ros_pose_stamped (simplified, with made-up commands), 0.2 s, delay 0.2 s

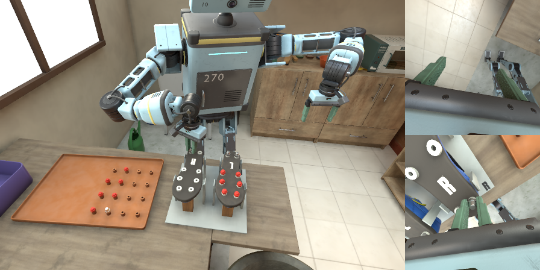R 363 -206 154, -1 -2 -100, -70 -72 2, 17. L 377 330 248, 0 1 -100, -20 -98 0, 100. Base. Camera 1040 -307 768, -77 17 -62, 20 98 1
right_pose: {position: {x: 0.3631, y: -0.2065, z: 0.1535}, orientation: {x: 0.926, y: -0.376, z: -0.001, w: 0.009}}
right_gripper: {position: 0.0168}
left_pose: {position: {x: 0.3770, y: 0.3305, z: 0.2483}, orientation: {x: -0.995, y: 0.102, z: 0.002, w: 0.002}}
left_gripper: {position: 0.1002}
base: {forward: 0.0000, left: 0.0000, turn_left: 0.000}

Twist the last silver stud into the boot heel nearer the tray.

right_pose: {position: {x: 0.3645, y: -0.2093, z: 0.1610}, orientation: {x: 0.928, y: -0.373, z: -0.001, w: 0.009}}
right_gripper: {position: 0.0308}
left_pose: {position: {x: 0.3772, y: 0.3304, z: 0.2483}, orientation: {x: -0.995, y: 0.102, z: 0.002, w: 0.002}}
base: {forward: 0.0000, left: -0.0002, turn_left: 0.000}
